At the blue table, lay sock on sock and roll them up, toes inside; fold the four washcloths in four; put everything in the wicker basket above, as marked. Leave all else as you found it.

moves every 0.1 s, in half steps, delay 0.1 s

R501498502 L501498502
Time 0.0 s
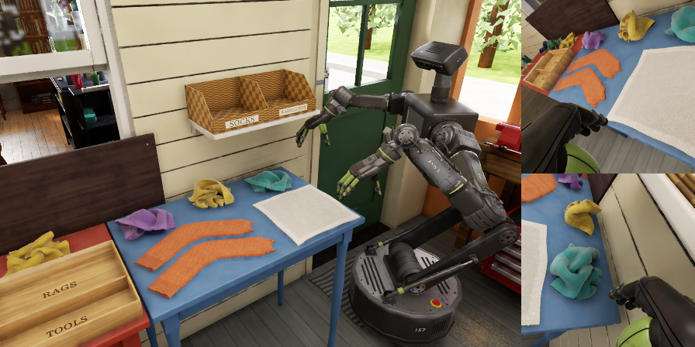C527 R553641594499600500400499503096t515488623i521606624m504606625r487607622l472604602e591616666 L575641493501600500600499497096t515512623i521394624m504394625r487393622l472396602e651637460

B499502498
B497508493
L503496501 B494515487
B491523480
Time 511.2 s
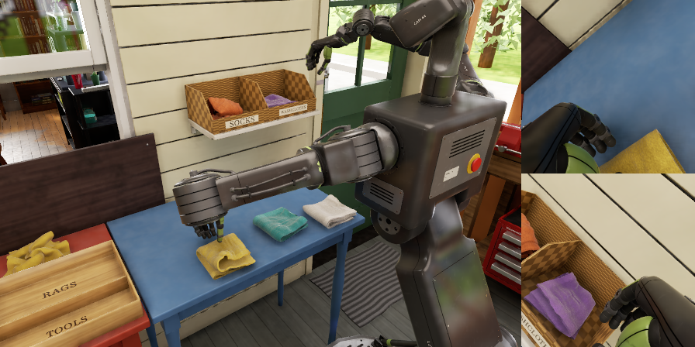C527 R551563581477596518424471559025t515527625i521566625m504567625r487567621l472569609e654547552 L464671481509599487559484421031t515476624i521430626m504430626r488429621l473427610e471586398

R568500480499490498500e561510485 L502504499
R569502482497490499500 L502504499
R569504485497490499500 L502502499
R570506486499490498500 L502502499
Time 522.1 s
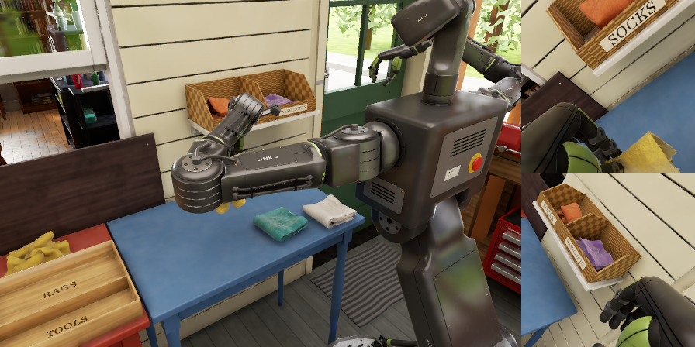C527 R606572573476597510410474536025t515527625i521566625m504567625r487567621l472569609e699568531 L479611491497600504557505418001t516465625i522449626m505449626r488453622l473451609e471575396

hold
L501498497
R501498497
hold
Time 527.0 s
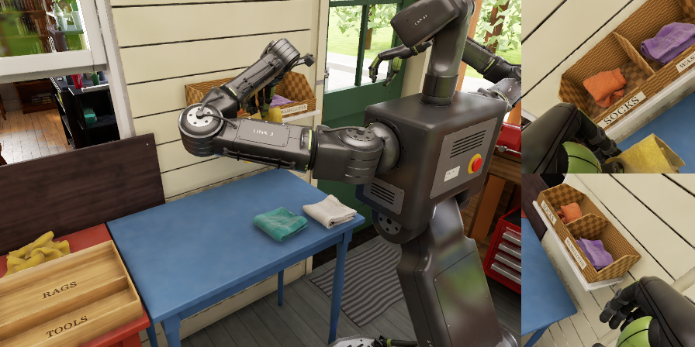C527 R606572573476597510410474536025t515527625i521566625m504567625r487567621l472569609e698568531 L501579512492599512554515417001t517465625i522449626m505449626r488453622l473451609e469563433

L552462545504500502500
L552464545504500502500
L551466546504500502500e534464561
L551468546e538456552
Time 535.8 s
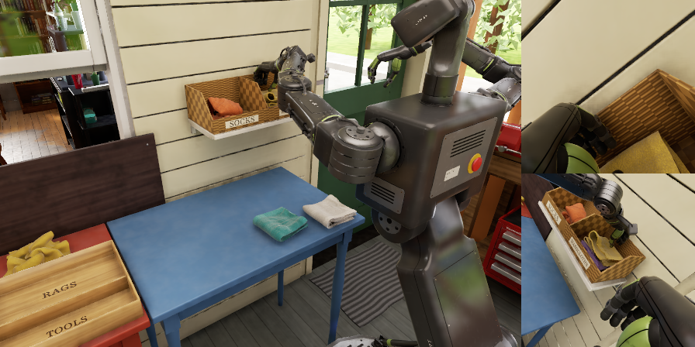C527 R605574572477597508409476533032t515524625i521570625m504570625r487571621l472573609e698568532 L508583606475590536552544426026t515474624i521433625m504432625r488432622l472430609e523561494

R486516485501488494500 L502458485e501480494
R482522483500484493500 L503456479500502500500
R477530479502482492500 L503452475499504498500
R471538473502480492500 L504446469499504498500
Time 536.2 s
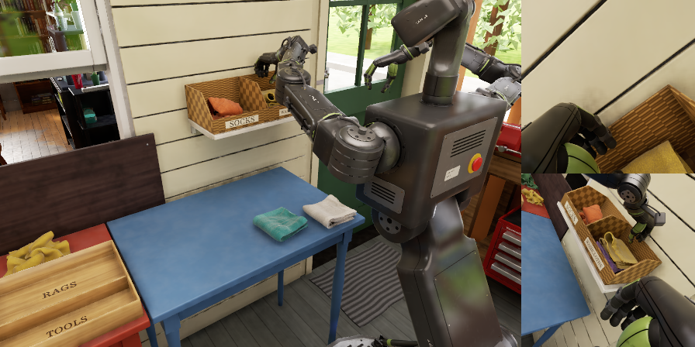C527 R602579570481598506405480523032t515523625i521570625m504570625r487571621l472573609e696568534 L509575604475590536551544426026t515474624i521433625m504432625r488432622l472430609e521557493

R463546469502476492500 L506446461499506498500
R459552465502474489500e478494521 L505448452498508497500
R454556461502472489500e471492525 L504456447496508498500
R451554460502476492500e470496527 L502470447496508498500
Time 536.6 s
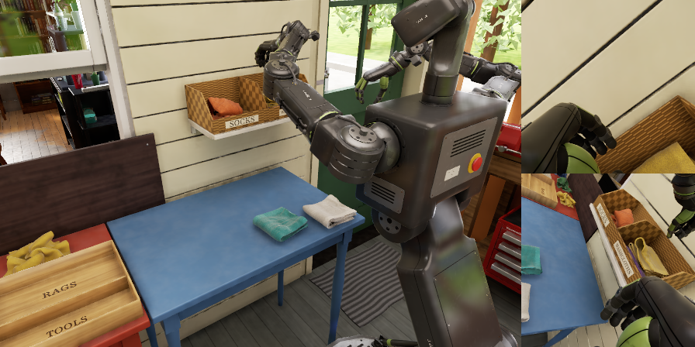C527 R594590563488599505401487505032t515523625i521570625m504570625r487571621l472573609e692567537 L510564596478591536548542423026t515474624i521433625m504432625r488432622l472430609e513551488

R451554460503480493500e463498528 L498482444496510498500
R450552458503482493500 L493488440496510498500
R449548457502484496500 L488490437496510498500
R446546456502484496500 L484490434496512498500e447496453
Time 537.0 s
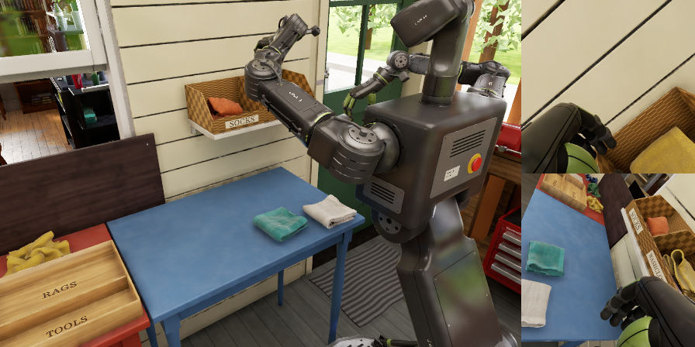C527 R582603554492600505401493488032t515523625i521570625m504570625r487571621l472573609e683567545 L509560582482592535542539418026t515474624i521433625m504432625r488432622l472430609e498549477

R445546455504484495500 L479492430494512499500
R445546455504484495500 L475492428494512499500
R443546456502484496500 L473494427496512498500
R443544456502484496500e428502529 L473496427496510498500
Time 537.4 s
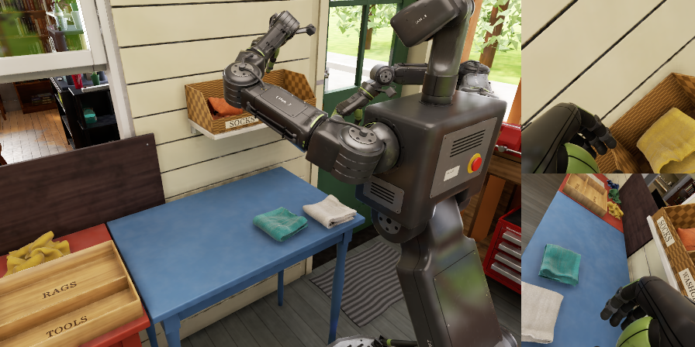C527 R571613546495600507403497477032t515523625i521570625m504570625r487571621l472573609e673567550 L505559569486593533536536414026t515474624i521433625m504432625r488432622l472430609e489549468

R442544457504484495500e425498527 L472496426496510498500
R443544456504484495500 L469494425496512498500
R442544454502484496500 L469496425493512497500
R443542456502484496500 L470496427494512499500e469508437
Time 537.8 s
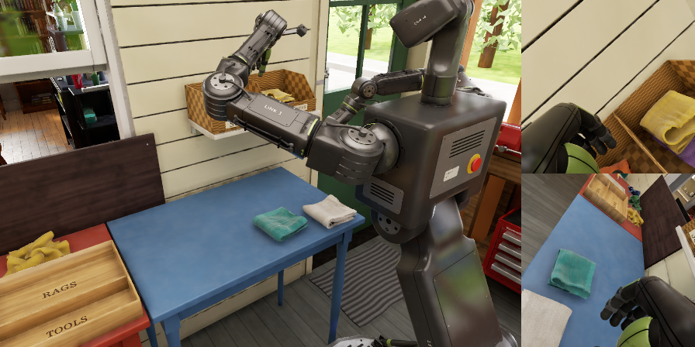C527 R559623536498600508406501465032t515523625i521570625m504570625r487571621l472573609e657567556 L498559553490594532529534410026t515474624i521433625m504432625r488432622l472430609e479552454

R443542456502484496500 L470498427496512498500
R444542457502488496500 L471498428497510499500
R444544457502492496500 L471502428497510499500
R444542457503492498500e420518497 L468504428497512499500
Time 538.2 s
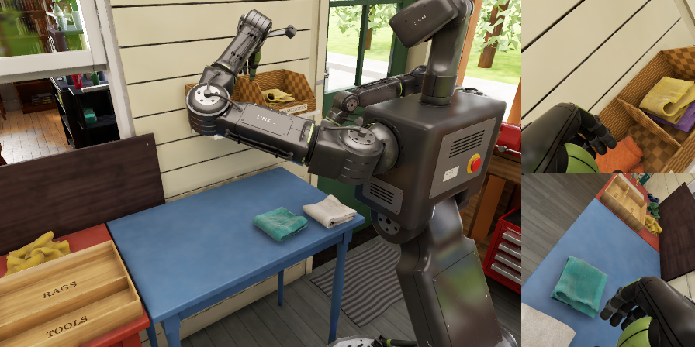C527 R546633527501600510411505456032t515523625i521570625m504570625r487571621l472573609e639571558 L492559537493595530521531407026t515474624i521433625m504432625r488432622l472430609e473555439

R443540458502492499500e421518491 L468506428497512499500
R443540458502492499500e422520486 L468510428497512499500
R444542457502492499500e424526482 L465514427497512499500
R444538457502492499500 L465512427497512499500
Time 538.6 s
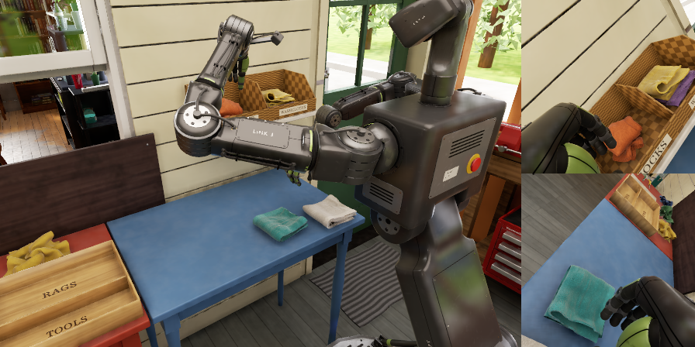C527 R531643516503599511414508450032t515523625i521570625m504570625r487571621l472573609e617576555 L483562519497596529512529405026t515474624i521433625m504432625r488432622l472430609e469561419

R445540459503492498500 L466516429497512499500
R446538461503492498500 L466518432497510499500
R450534463502492499500 L466516436498510501500
R455530467500494500500 L471514443498510501500
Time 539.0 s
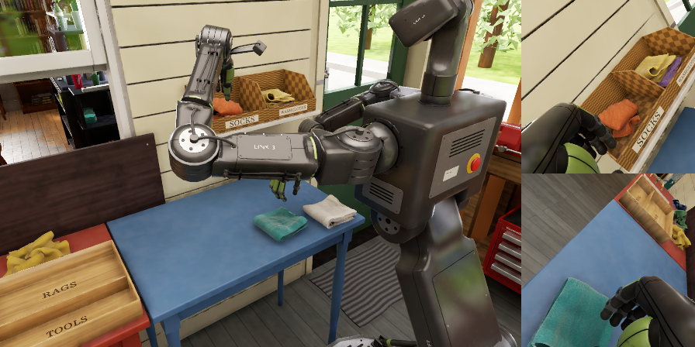C527 R519652508504599513418511445032t515523625i521570625m504570625r487571621l472573609e601583548 L475566504499596528504528404026t515474624i521433625m504432625r488432622l472430609e469567404

R462526470500494500500e452518469 L474514448497508499500
R467520474503494501500 L476512456497506499500
R472518478503496501500 L480510461498506501500
R477514482 L484508467498506501500
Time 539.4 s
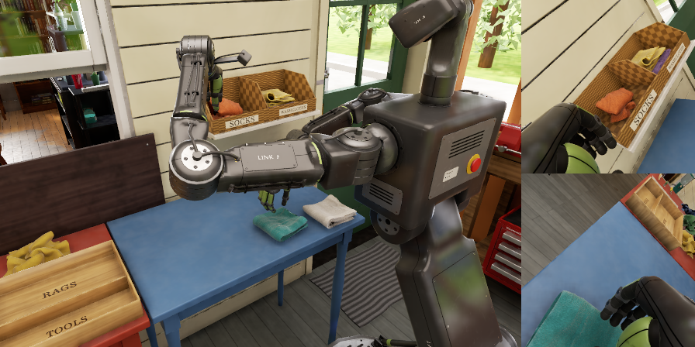C527 R511657502504599514420512442032t515523625i521570625m504570625r487571621l472573609e594585543 L470569495500596527499527404026t515474624i521433625m504432625r488432622l472430609e471569397

R481510486500498500500e480522480 L488508474
R488506489e488524484 L493504481
R493504493500498500500e489522486 L497502488500502500500
Re495514492 L501500494
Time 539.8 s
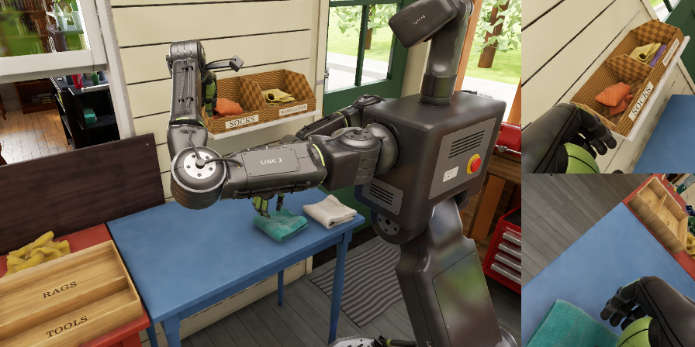C527 R507660499505599514421512440032t515523625i521570625m504570625r487571621l472573609e589591539 L467570489501596527497527404026t515474624i521433625m504432625r488432622l472430609e473570391

hold
hold
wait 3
R504498500 L506496501
L507496503
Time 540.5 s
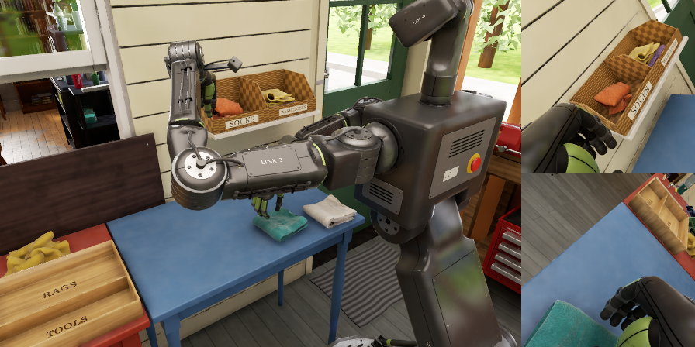C527 R507660499505599514421512440032t515523625i521570625m504570625r487571621l472573609e589591538 L466571489501596527497527404026t515474624i521433625m504432625r488432622l472430609e473570391

hold
hold
hold
R498502497
R492510495500498500500e491522487
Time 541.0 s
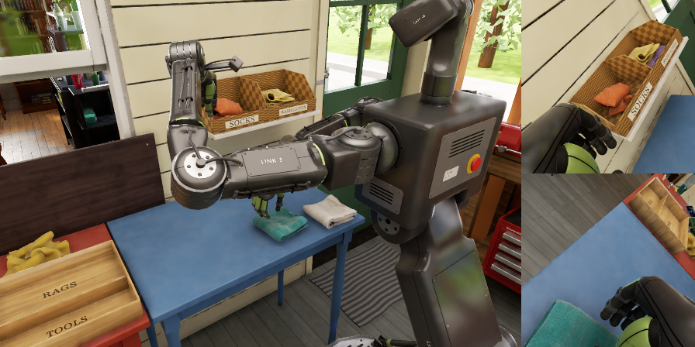C527 R506660499505599514421512440032t515523625i521570625m504570625r487571621l472573609e589592538 L467570490501596527497527404026t515474624i521433625m504432625r488432622l472430609e473570391

R486518492501496497500e487538475
R484524494501496497500e482544469
R487528494e489542471
R492532495501498497500e493542471
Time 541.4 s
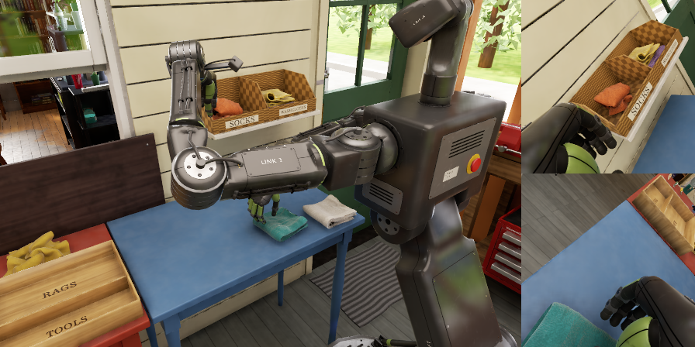C527 R503665498506599514422514438032t515523625i521570625m504570625r487571621l472573609e587598534 L467570490501596527497527404026t515474624i521433625m504432625r488432622l472430609e473570391

R496532498e493540471
R497532499 L504496500
R500526500499500498500
R502518499
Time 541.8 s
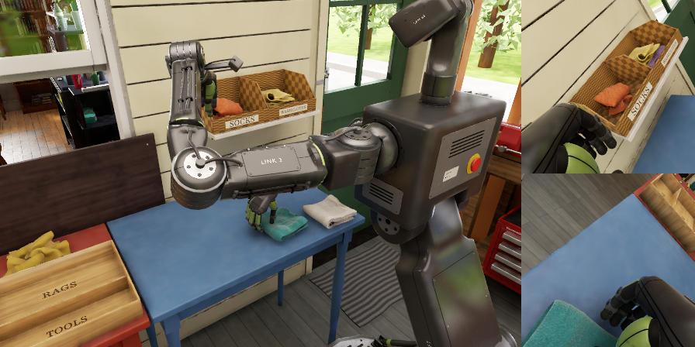C527 R502673498508599514423515438032t515523625i521570625m504570625r487571621l472573609e586606529 L467570490501596527497527404026t515474624i521433625m504432625r488432622l472430609e473570391

hold
R503500501
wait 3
R502500499
R502502499
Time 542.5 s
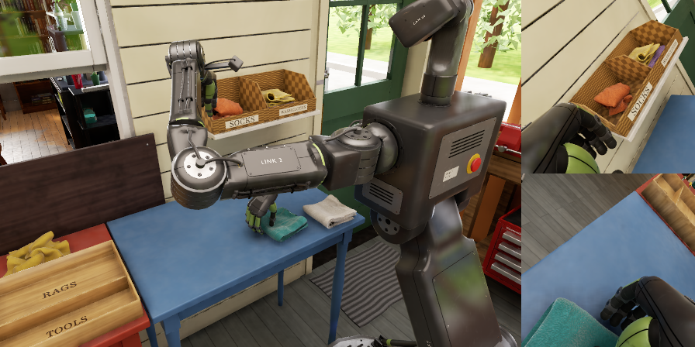C527 R502675498509599514423515438032t515523625i521570625m504570625r487571621l472573609e586607528 L467570490501596527497527404026t515474624i521433625m504432625r488432622l472430609e473570391

R503504498
R504504500
R504504500
R503504501
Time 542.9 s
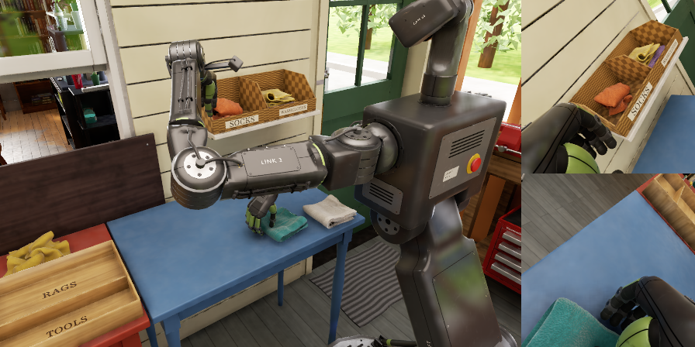C527 R502676498509599514423515438032t515523625i521570625m504570625r487571621l472573609e586608527 L467570490501596527497527404026t515474624i521433625m504432625r488432622l472430609e473570391

Rt500500499
hold
hold
hold
hold
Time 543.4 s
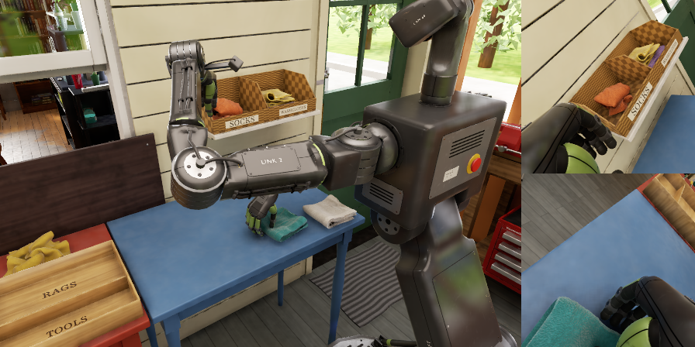C527 R502676498509599514423516438033t515523624i521570625m504570625r487571621l472573609e586608527 L467570490501596527497527404026t515474624i521433625m504432625r488432622l472430609e473570391

R503500498t500500501
hold
R503502501
R503502501
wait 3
R504502500t500506500i500496500m500495500r500496500l500495500
R507502503
R508502505t500506500i500496500m500495500r500496500l500495500
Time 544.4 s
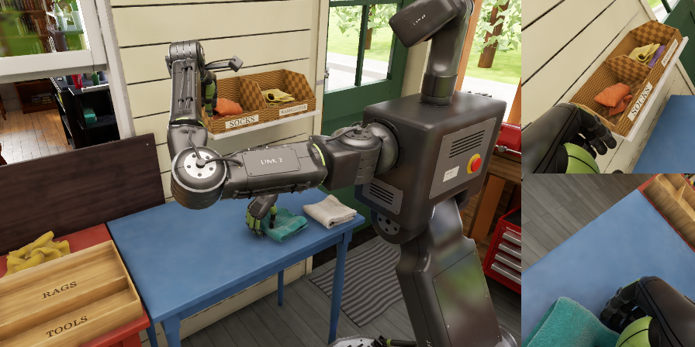C527 R502677498509599514423516438029t515524625i521568625m504568625r487569621l472570609e586608527 L467570490501596527497527404026t515474624i521433625m504432625r488432622l472430609e473570391

R508502505500500500500t500506500i500496500m500495500r500496500l500495500
R509502504t500506499i500496500m500495500r500496500l500495500
R509502504t500506499i500495500m500495500r500496500l500495500
R509504506t501507500i500495500m500495500r500496500l500495500
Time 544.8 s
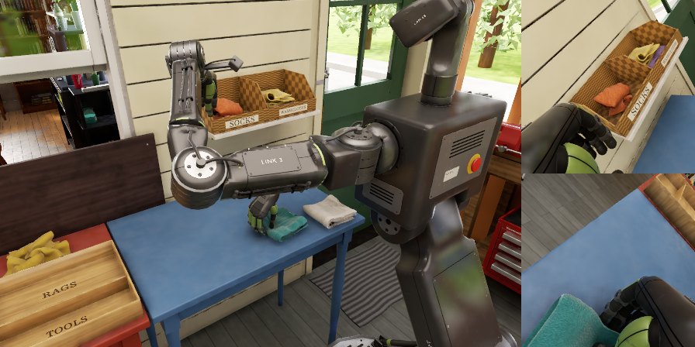C527 R503677499509599514423516438018t514530625i521563625m504561625r487563621l472563609e587608528 L467570490501596527497527404026t515474624i521433625m504432625r488432622l472430609e473570391

R509504506i500495500m500495500r500496500l500495500
Rt500506500i500494500m500494500r500496500l500495500
R507504503t500507499i500494499m500494499r500496500l501495500
Rt500503499i500493499m500493499r500496500l501495500
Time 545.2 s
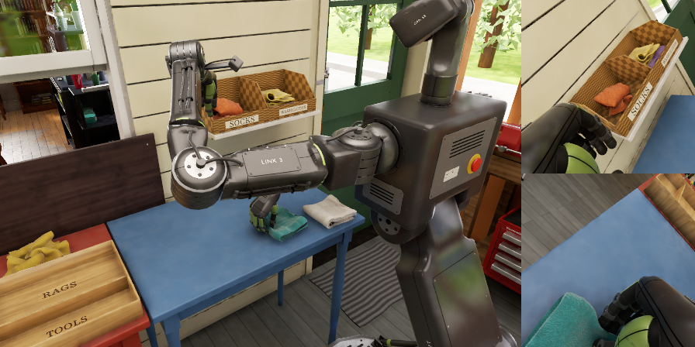C527 R504676499509599514423516438011t515532625i521559626m504557627r487559621l472557609e587608529 L467570490501596527497527404026t515474624i521433625m504432625r488432622l472430609e473570391

R507504503i500493500m500495499r500496500l500495500
Rm500498499r500495500l500495500
Ri500491498r500495500l500496500
Rt501511497m500495498r501493500
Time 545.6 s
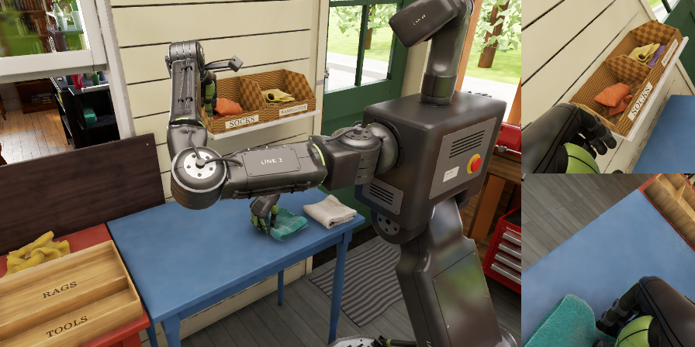C527 R504676499509599514423516438010t514530625i521554627m504556626r487553622l472550609e587608529 L467570490501596527497527404026t515474624i521433625m504432625r488432622l472430609e473570391

Rt502523493i499487495m501491497
Rt504534486i498482492m501489495
Rt504536484i497481491m501489494
R504502502
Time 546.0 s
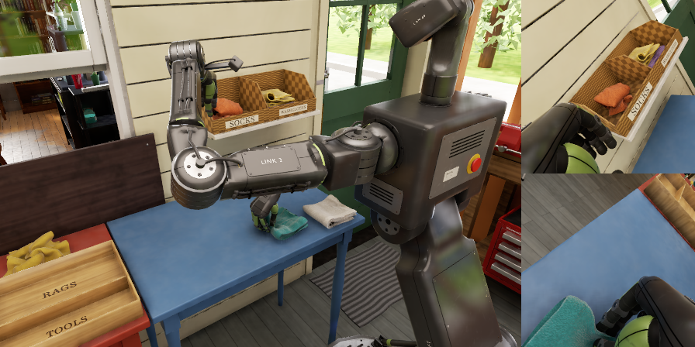C527 R504676499509599514423516438005t514533625i519552626m504554626r488549622l472549609e587608529 L467570490501596527496527404026t515474624i521433625m504432625r488432622l472430609e473570391

R504498502
R506492501
R507484503499500503500
R508478502
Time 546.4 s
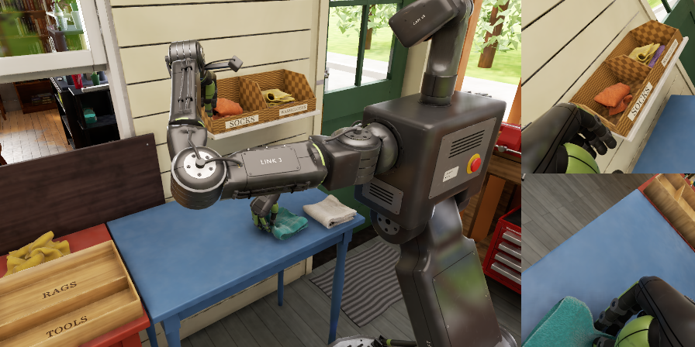C527 R504675500508599514423515438005t516534625i524552626m504554626r488548622l472549609e588608530 L467570490501596527497527404026t515474624i521433625m504432625r488432622l472430609e473570391

R508474502498500504500
R508472502496500505500
R508472505495500503500
R509474504495500503500t503534485
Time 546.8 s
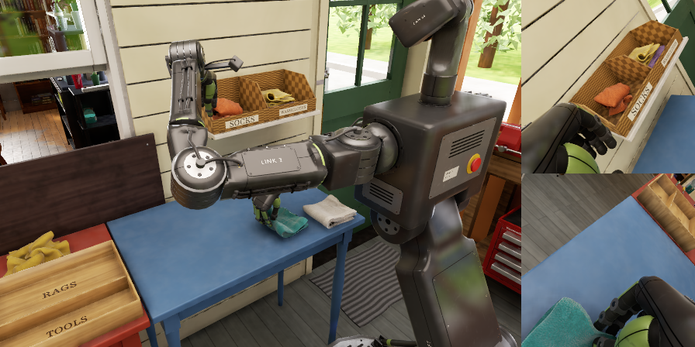C527 R505670500506599512423512438005t516534625i524552626m504554626r488548622l472549609e590607533 L467570490501596527497527404026t515474624i521433625m504432625r488432622l472430609e473570391

R509478504498500504500
R507484503
R504492502498500501500
hold
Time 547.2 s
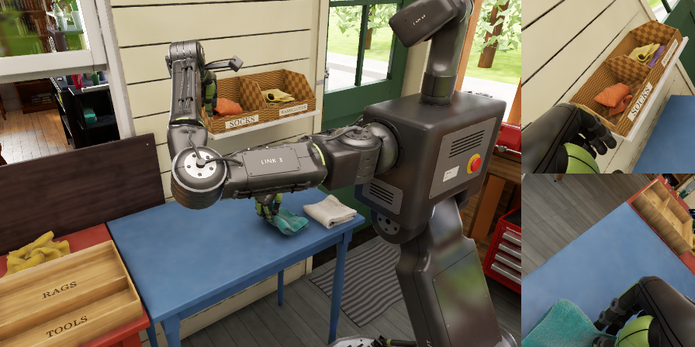C527 R506666501504599510422510438005t516534625i524552626m504554626r488548622l472549609e593606535 L467570490501596527497527404026t515474624i521433625m504432625r488432622l472430609e473570391

hold
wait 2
R504494500
R507488500
R510480505499500503500
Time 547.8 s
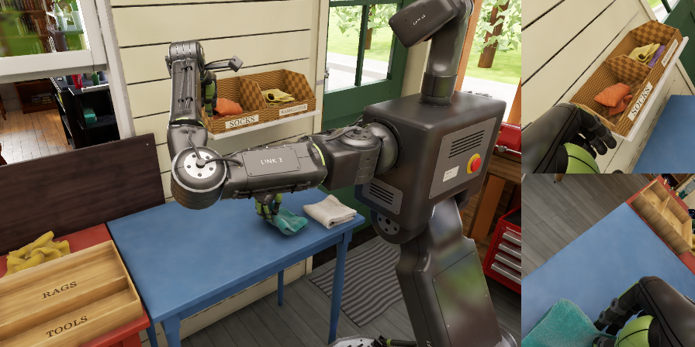C527 R506666501504599510422509438005t516534625i524553626m504554626r488548622l472549609e593606535 L467570490501596527497527404026t515474624i521433625m504432625r488432622l472430609e473570391

R513474506498500504500
R515466509498500504500
R518460510498502504500
R519452511496502505500
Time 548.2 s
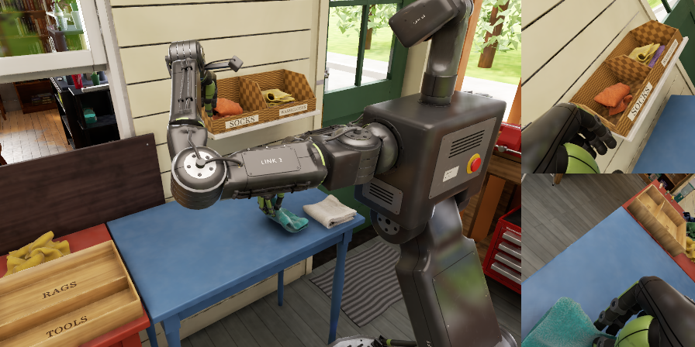C527 R508661503502600509422507438005t516534625i524553626m504554626r488548622l472549609e596604539 L467570490501596527497527404026t515474624i521433625m504432625r488432622l472430609e473570391

R520448513496502505500m501488494e521476525
R520446513497504502500
R518444513497506502500
R516442511497508502500
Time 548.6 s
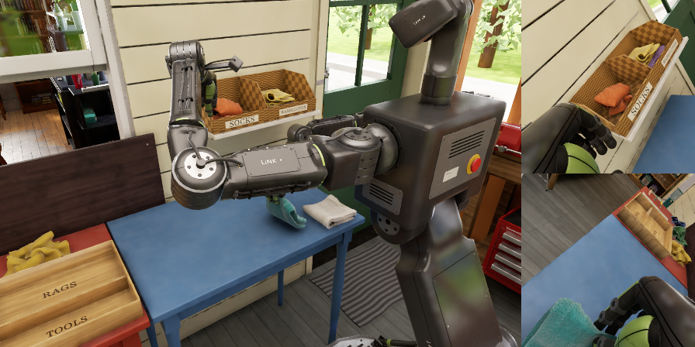C527 R512649506499600506420503440005t516534625i524553626m505555627r488548622l472549609e602598545 L467570490501596527497527404026t515474624i521433625m504432625r488432622l472430609e473570391

R515444512499508503500
R516444514499506503500
R518444513497508502500
R519444514498512501500
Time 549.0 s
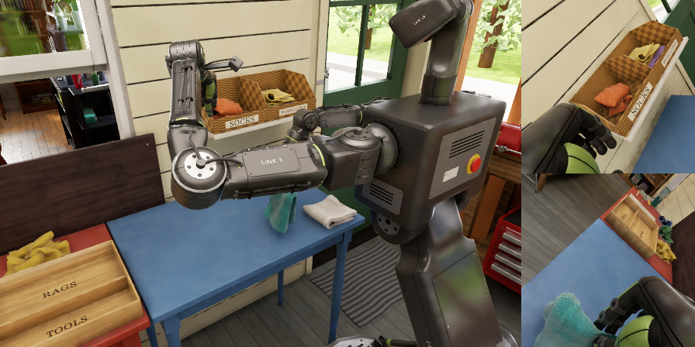C527 R515638509497600505417500444005t516534625i524553626m505555627r488548622l472549609e605594548 L467570490501596527497527404026t515474624i521433625m504432625r488432622l472430609e473570391

R520446516499514503500
R518446517499516503500
R520446516498516504500
R520446516498516504500e520466513
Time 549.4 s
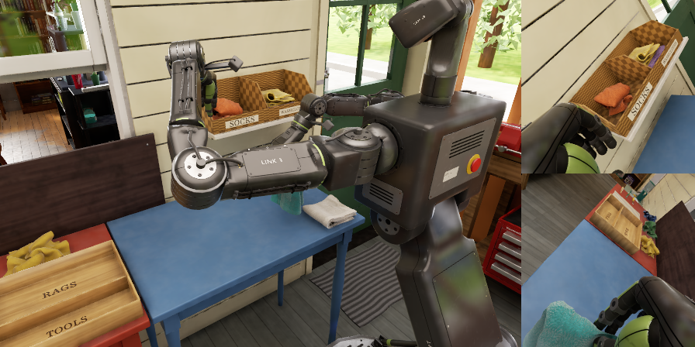C527 R518627512496600504412498453005t515534625i524553626m505555627r488548622l472549609e610589551 L467570490501596527497527404026t515474624i521433625m504432625r488432622l472430609e473570391

R519446519499516503500e519468511
R519446519499516503500e518470510
R522450519499516503500e520476509
R521454518499514503500e516478506
